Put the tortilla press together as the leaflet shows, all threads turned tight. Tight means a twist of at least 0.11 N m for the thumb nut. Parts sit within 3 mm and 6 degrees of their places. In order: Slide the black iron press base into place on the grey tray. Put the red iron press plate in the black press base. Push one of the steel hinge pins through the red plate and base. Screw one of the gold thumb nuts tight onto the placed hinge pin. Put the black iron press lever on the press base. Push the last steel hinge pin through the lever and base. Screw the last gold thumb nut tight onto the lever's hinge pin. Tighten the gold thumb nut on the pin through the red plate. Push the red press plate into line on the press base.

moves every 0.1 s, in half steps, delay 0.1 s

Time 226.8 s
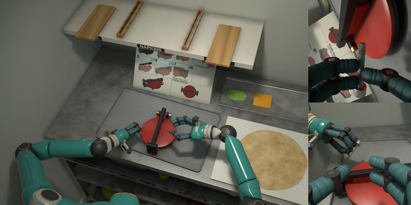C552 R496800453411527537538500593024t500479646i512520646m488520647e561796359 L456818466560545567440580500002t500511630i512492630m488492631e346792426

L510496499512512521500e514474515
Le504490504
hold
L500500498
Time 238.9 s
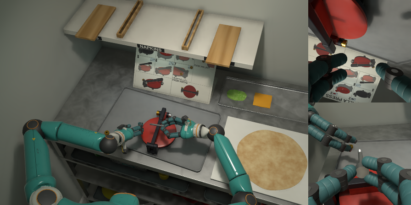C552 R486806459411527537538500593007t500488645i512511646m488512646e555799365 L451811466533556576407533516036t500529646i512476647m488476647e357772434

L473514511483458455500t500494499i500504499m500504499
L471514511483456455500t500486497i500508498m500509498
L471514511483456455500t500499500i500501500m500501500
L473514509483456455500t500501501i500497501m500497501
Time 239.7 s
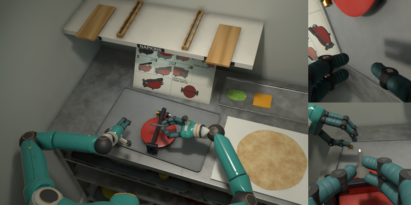C552 R486806459411527537538500593007t500488645i512511646m488512646e555798365 L438818471522558578460579453029t500524645i512478646m488478647e349787429

L471514509483456455500
L469514509484456457500
L469512509486456457500
L469514509486456457500
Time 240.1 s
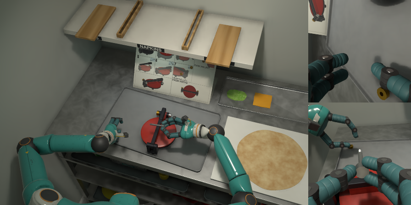C552 R486806459411527536538500593007t500488645i512511646m488512646e555798365 L430821473516562577506577437029t500524645i512477647m488478647e345793426

L469514509486458457500
L469512509485456455500e480520480
L467512509485456455500e480518480
L467512509486456457500
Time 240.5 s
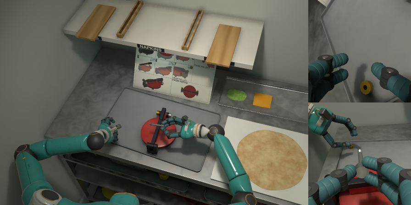C552 R486806459411527537538500593007t500488645i512511646m488512646e555798365 L423824475513566574551560438029t500524645i512477647m488478647e341798421

L467514509486456459500
L471510509488462461500
L477510506489468467500
L482506504492476477500
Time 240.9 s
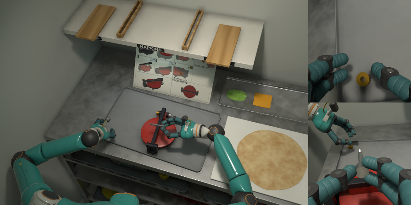C552 R486806459411527537538500593007t500488645i512511646m488512646e555798365 L416827477512569571583532454029t500524645i512477647m488478647e338803416

L490504503495484486500
L496502502
L498502500500498498500
hold
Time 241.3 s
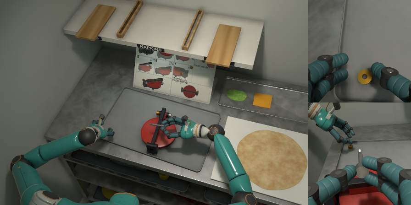C552 R486806459411527537538500593007t500488645i512511646m488512646e555798365 L414828478512571569589523461029t500524645i512477647m488478647e337805415

hold
L502506500
L502514500
L502524498500500502500
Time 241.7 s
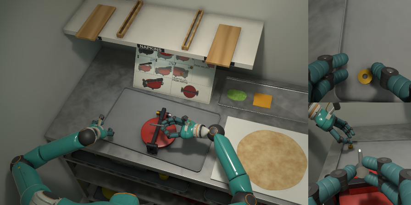C552 R486806459411527537538500593007t500488645i512511646m488512646e555798365 L414829478512571570590523462029t500524645i512477647m488478647e337806415

L500532498e497508494
L500530498
Rt500513494i500490496 L500524500
L500516500
